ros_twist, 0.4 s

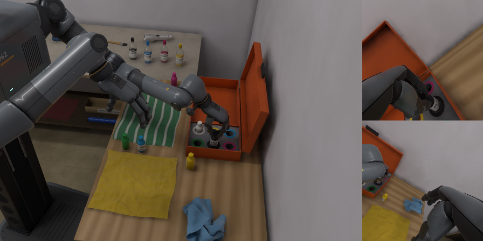R 503 -46 358, 0 0 -100, 100 0 0, 96, tips 17 -13 122, 29 106 124, 6 107 125, -18 107 121. L 723 224 105, -1 1 -100, -98 -21 1, 10, tips 17 -33 124, 25 -60 125, 6 -59 124, -14 -43 56. Base. Camera 861 -730 1027, -21 71 -67, 95 31 4

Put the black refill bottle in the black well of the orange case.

right_twist: {linear: {x: 0.000, y: 0.000, z: 0.000}, angular: {x: 0.00, y: 0.00, z: 0.00}}
right_gripper: {position: 0.096}
right_thumb: {thumb_x: 0.000, thumb_y: 0.000, thumb_z: 0.000}
right_index: {index_x: 0.000, index_y: 0.000, index_z: 0.000}
right_middle: {middle_x: 0.000, middle_y: 0.000, middle_z: 0.000}
right_ring: {ring_x: 0.000, ring_y: 0.000, ring_z: 0.000}
left_twist: {linear: {x: -0.001, y: -0.001, z: -0.042}, angular: {x: 0.00, y: 0.00, z: 0.00}}
left_gripper: {position: 0.000}
left_thumb: {thumb_x: 0.000, thumb_y: 0.000, thumb_z: 0.000}
left_index: {index_x: 0.000, index_y: 0.000, index_z: 0.000}
left_middle: {middle_x: 0.000, middle_y: 0.000, middle_z: 0.000}
left_ring: {ring_x: 0.000, ring_y: 0.000, ring_z: 0.000}
cmd_vel: {linear: {x: 0.000, y: 0.000}, angular: {z: 0.000}}
